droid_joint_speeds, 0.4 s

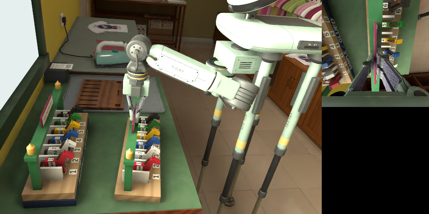R joints -82 108 70 95 69 107 82, 636 249 1019, 1 0 -100, -98 20 -1, 5. Torso joints 603. Base. Camera 756 1028 1524, -23 -83 -50, -97 20 10

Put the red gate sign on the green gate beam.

[0.00, 0.03, -0.02, -0.01, -0.02, 0.03, 0.00, 0.86, 0.001, 0.000, 0.000, 0.000]
